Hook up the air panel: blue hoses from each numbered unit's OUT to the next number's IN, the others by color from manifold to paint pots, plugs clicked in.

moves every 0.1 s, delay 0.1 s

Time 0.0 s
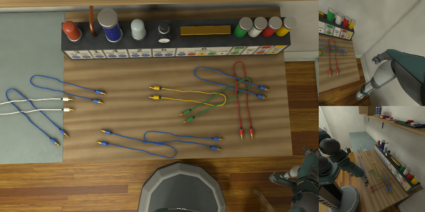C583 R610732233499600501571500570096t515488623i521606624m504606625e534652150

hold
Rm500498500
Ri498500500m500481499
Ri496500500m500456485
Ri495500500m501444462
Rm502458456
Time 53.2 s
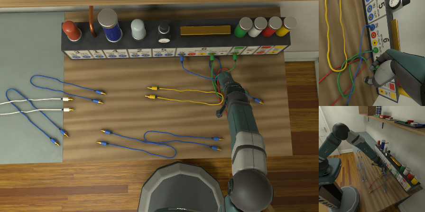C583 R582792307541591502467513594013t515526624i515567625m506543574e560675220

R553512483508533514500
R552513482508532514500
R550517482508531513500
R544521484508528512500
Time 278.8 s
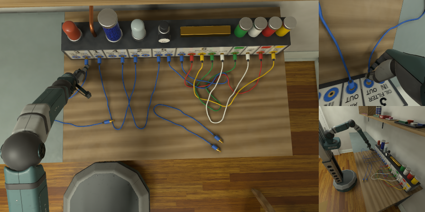C583 R425807329544548576439578486000t516538625i516556626m506543574e418687243

R500496513t501514495i503485495m500500497
R500495516t500516495i503482494m500500497
R500495518m500500497
R500495519m500500497
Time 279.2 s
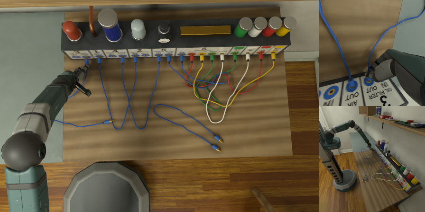C583 R425806331544549575439578485000t520542624i517558627m506543571e418688244

R499495520i502479492m500500497
hold
R500497517m500500497
hold
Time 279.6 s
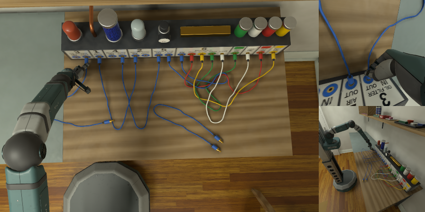C583 R425805333544550575439578484000t522543624i519559627m506543568e418688244

hold
R499499506m500500498
R499500497503499500500t494505497i499485494m500500501
R498500493t494493500i498497497m500500505
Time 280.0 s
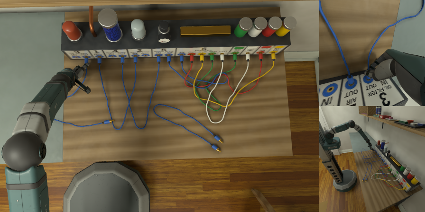C583 R425805332544549575439578485000t522543624i519559627m506544565e418687244

R496496490t494493500i499500498m500501507
R491489484501501502500t496486501i499510499m500500503
R489483478502505504500i498512500m500500502
R497480469504515510500t499492500i498508500m500500502
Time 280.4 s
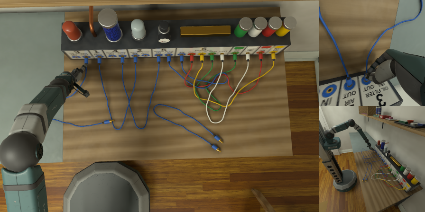C583 R422803327544548576438577487006t515532624i516562625m507544571e417681241

R507480460505524516500t500497500
R516483456506530519500m500500502
R521488458507531520500
R523493460507531521500
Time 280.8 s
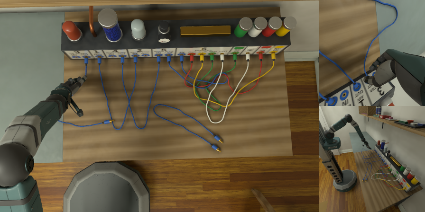C583 R426795310557554562423561517014t515526624i515567625m507544573e419668234

R524495460507531521500
R524499459508531521500
R525503459508531521500
R525507460508530521500
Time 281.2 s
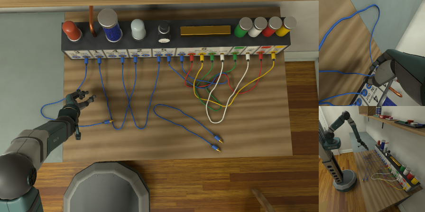C583 R435794293562566542425533558014t515526625i515567625m507543574e425663230

R525511461509530521500
R525516462510529521500
R523519466509527519500
R515523477507519513500
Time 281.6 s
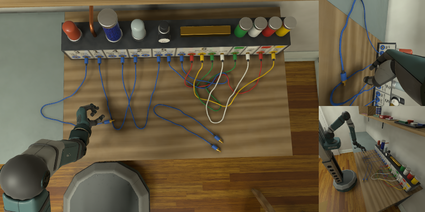C583 R445800276554580527451504587014t515526625i515567625m507543574e433667232

R508524489504510507500
R503516497
R501506500500501501500
hold
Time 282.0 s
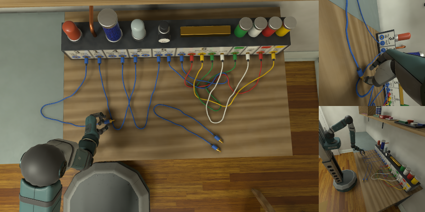C583 R448808272549584524463495593014t515526625i515567625m507543574e436675236

hold
R500508500
R500516499500500500500
R500519499
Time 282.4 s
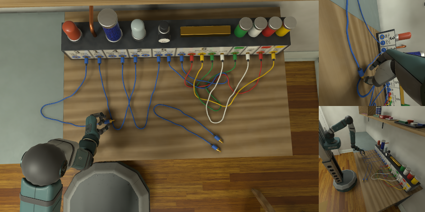C583 R448810271549584524463495593014t515526625i515567625m507543574e437678238

R500516500t500504500i500496501
R500510500t501505499i501497500
Rt500503500i500496500
Rt502507498i501494498
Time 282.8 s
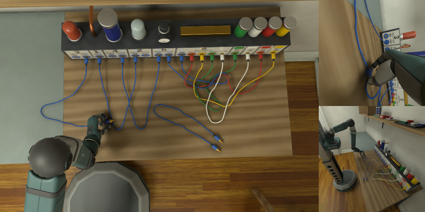C583 R448815271549584524463495593010t513529624i515564625m507543574e437682240

R499501501501499499500t503513497i502488497m500500497
R499502500503495494500t503517495i502485495
R498502499506491488500t503512497i502489497m500500497
R498503498508489485500t502510497i501491497m500500497
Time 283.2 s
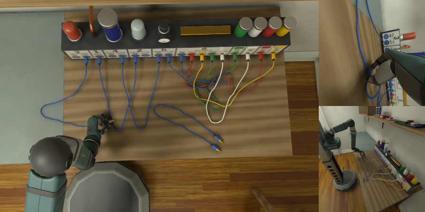C583 R448815271552580528459494591003t514534623i516560624m507544571e437685241

R498503498508490485500t502510497i502490497m500500497
R499502498505493490500t502514496i502487495m500500497
Ri502486495m500500497
Rt502515495i502485494m500500497
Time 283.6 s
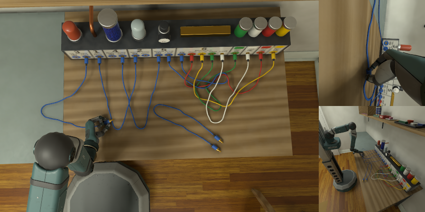C583 R447815271561568542448495585002t514534623i516560624m507544568e436692244

Rm500500497
hold
Rt503515495m500501498
hold
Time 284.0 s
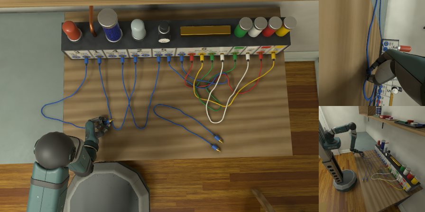C583 R447815271561567542448495585002t513534623i516559624m507544565e436692244

hold
hold
hold
R492499496500498500500
R485496491500496500500t504518494i503483494m500500499
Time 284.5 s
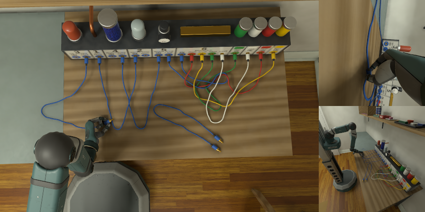C583 R447815271561567542447495585002t513534623i516559624m507545564e436692244

R483485490499494498500t504516495i503485495
R488473496498493494500t503510497i502491497
R496468511495489486500t502507498i500493498
R503470526492484479500i500493498
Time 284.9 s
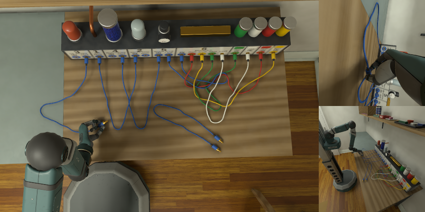C583 R441808269561565546440500580003t514534624i517559625m507545563e431682241

R507475536490482475500t502509497i501492497
R509481539490481474500t502511497i502489496
R510486540490480474500t502513496i502487495
R510490540490480474500t501515495i502485495
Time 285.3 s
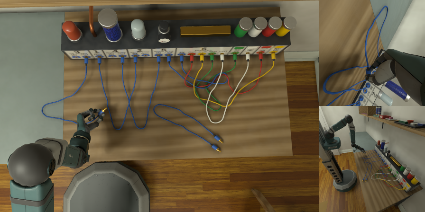C583 R445798284568548555427534560003t515534624i516560625m507545563e430671235

R510494540490480475500t502517494i503483494
R510498541490479476500t502519493i503481493
R510503541490479476500
R511508542490478476500t502520493
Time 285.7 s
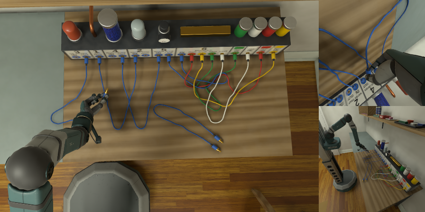C583 R449795301564533570432567531002t515534624i516559625m507545563e430672235

R511512543490478477500i504481492
R511514543491479479500
R507517539493484485500
R503519534496490491500
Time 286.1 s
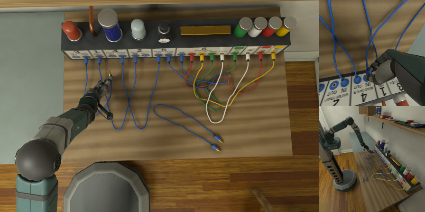C583 R453800320550525583452588503002t513535624i519559625m507545563e432682241

R500518526498494496500
R500515519499497498500t506519493
R499508510
R499503504t505514496i499487495
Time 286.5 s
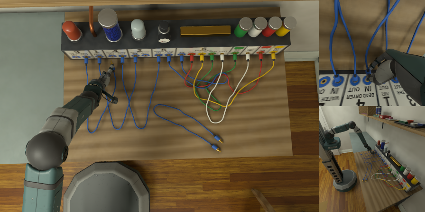C583 R453807330545525586457590496001t512535623i520559625m507545563e432691244

Rt504508498i497492497
hold
hold
hold
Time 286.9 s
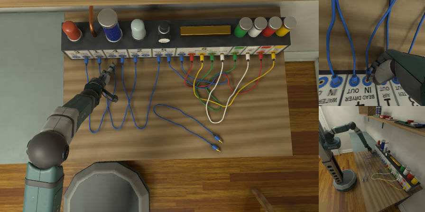C583 R453807330545525586457590496003t514534624i516559625m507545563e432691244

hold
R503501504
R505502508
R504501509
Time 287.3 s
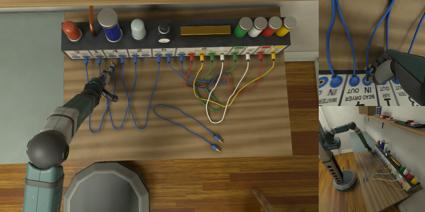C583 R454808331545525586457590496003t514534624i516559625m507545563e433692244

R501500507499500500500
R499498505499499500500
R498498504498499499500
R498497503498499499500
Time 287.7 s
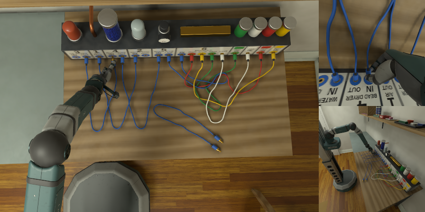C583 R454807334544525586458590495003t514534624i516559625m507545563e432693245

R498497502498499500500t502511497i502490497
R499497503t501513496i502488496
R500498504t501515495i502486495
R500498506t501517494i502484494
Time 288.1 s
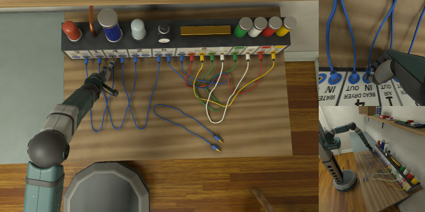C583 R453807335543528586458590492003t515534624i516559625m507545563e432692245

R500498507t502519493i503482493
R500498507t502521492i504480492
R501499508
R501499508
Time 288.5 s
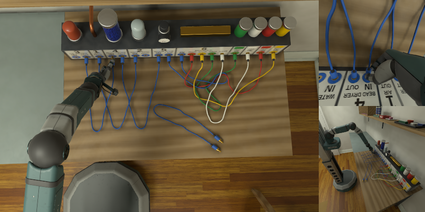C583 R453807335543528586458590492002t517535624i518559625m507545563e432693245

hold
hold
hold
hold
R501499503t501518493i500481492m500500501
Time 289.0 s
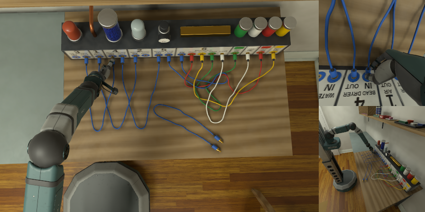C583 R453806336543528586458590492001t516535624i520559625m507545563e432693245

R501499501500500500500t500508497i499489496m500499505
R501500496500501501500t499497500i497500499m500498508
R501500491499502501500t499496501i497503501m499500506
R501501484498503502500t500496501i498504501m499500508
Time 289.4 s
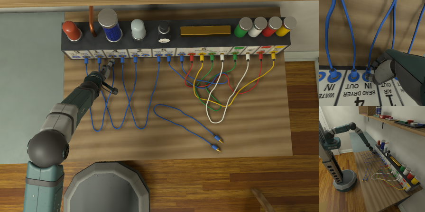C583 R453806335544528585457590492003t515533624i517560625m507543568e432692244

R502501481498503503500i498503501m499501507
R502501487499503502500t500499500i498501499
R501500495i499499499m500501504
hold
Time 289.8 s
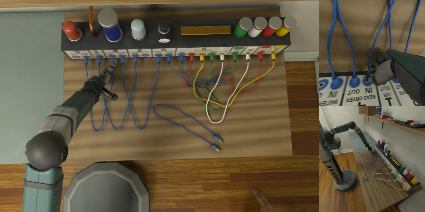C583 R453807329546531583454589492008t515530624i515563625m506544576e432689243

R500500500m500500501
Rt500505500i500496500m500500499
R500502500m500500497
R500503500t500505500i500496500
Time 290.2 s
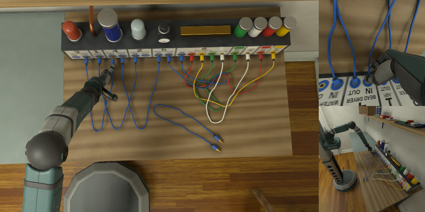C583 R453807329546532583454589492003t515534624i516560625m506544576e432689244

Rt500505500i501496500
R500500501t500504500i501496500
R500499502t500505500i501496500
R499498503t500500499i500496500
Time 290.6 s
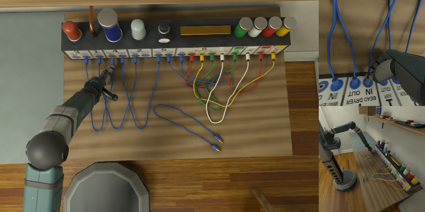C583 R453808330546532583454589492000t515538625i516557626m506544574e432690244

R499496508t500504499i500496499
R499495513t500510497i501490497m500500497
R500496515500500501500t501516495i503485494
R499495517m500500497
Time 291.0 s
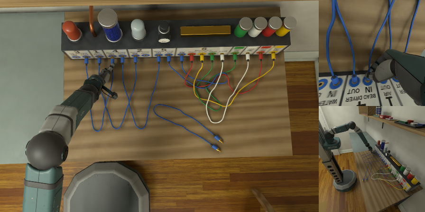C583 R453806332546533583454588491000t518539624i516556626m506544572e432690244

R499495519m500500497
R499495520m500500497
R500496517m500500497
hold
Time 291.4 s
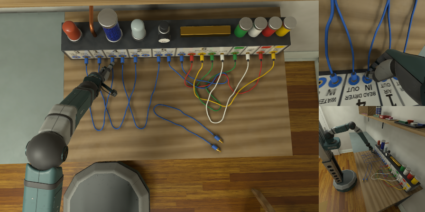C583 R452806333546534582453588490000t520540624i518557626m506544569e432691244

Rm500500497
hold
R500497514m500500498
R499498507t496507497i500489496m500500501
R498500498t495496499i498500498m500499505
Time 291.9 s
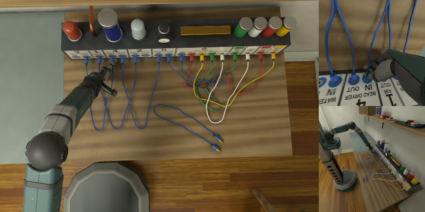C583 R452806333546533582453588491000t520540624i518557626m506544566e432690244

R497500493t495488500i497508499m500499508
R496497489501500500500t496493500i498505500m500500507
R493493484501502502500t498489501i498510501
R491488480501505505500t499494500m500501503
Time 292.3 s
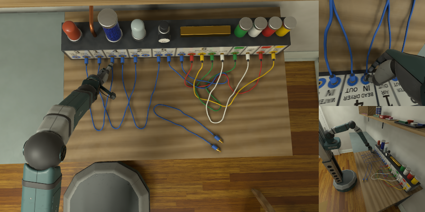C583 R450805329546532583452588493007t515531624i515563625m506543574e431687243

R505483473502514510500t500496500i500504500
R524480468503522514500
R541481468504527515500m500500499
R549483471504529515500
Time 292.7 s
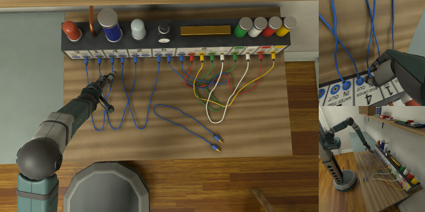C583 R459797316561538569439578511014t515527624i515567625m506544576e434676237

R552484472505530515500
R553484472505530515500
R555485471506530515500
R556487471507531514500
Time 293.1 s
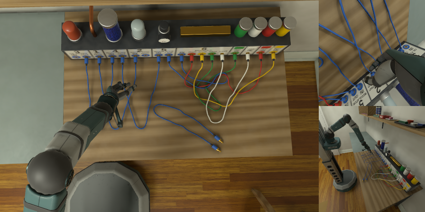C583 R481791304576549542435562545014t515526624i516567625m506544575e444669230

R556490471508531514500
R556492471508531514500
R557495471508531514500
R558497470509531513500
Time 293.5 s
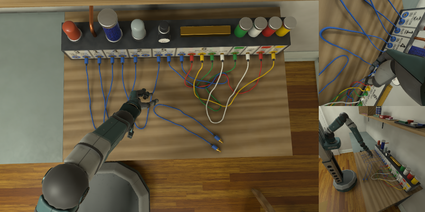C583 R503788291577562513452543577014t515526624i516567625m506544575e455666223

R558501470510531513500
R557503470511531512500
R557506469511531512500
R557508469511530511500
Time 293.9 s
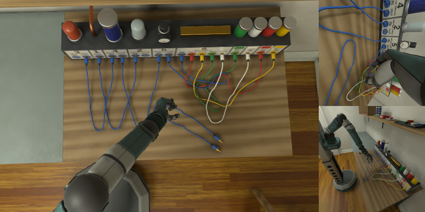C583 R526790278565575491486523596014t515526624i516567625m506544575e466669217

R557511469512529510500
R557512469513529509500
R556513469513529509500
R556514468513528509500
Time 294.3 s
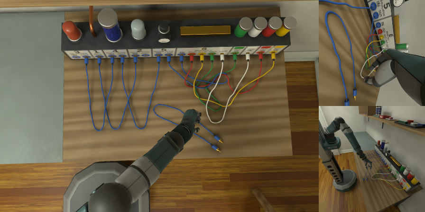C583 R549795265547586482525507597014t515526624i516567625m506544575e478677212

R552517470513526508500
R544520474512523507500
R528523483509516504500
R512523492505508502500
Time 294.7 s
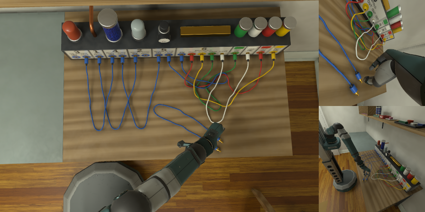C583 R566804255532593483555496583014t515526624i516567625m506544575e488688207

R503514498
R500505500
hold
R499500500500500500500
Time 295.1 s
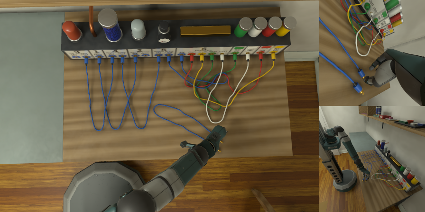C583 R567808254531594484557495582014t515526624i516567625m506544575e489691207

R500501501
R500508501
R499516502
R499519501
R499516501t500504500i499496500
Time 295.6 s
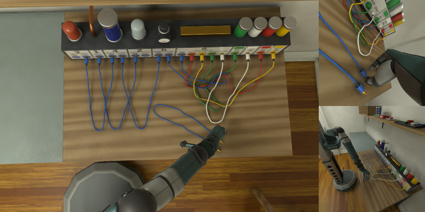C583 R567812255531594484557495582014t515526624i516567625m506544575e490695208

R500509500i500495499m500500499
Ri500497500
Rt501506499i501494499
R500502501500499499500t502512497i502489497m500500497
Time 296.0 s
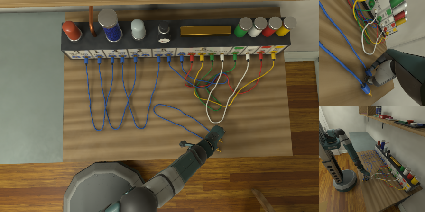C583 R567815255531594484557495582009t514529624i515563625m506544574e490697208

R499503501497493494500t503517495i503484494
R497503501493487487500t501498501i499504501m500500501
R495503501491482481500i498506501m500500502
R495504500490481477500t501496501i498506501
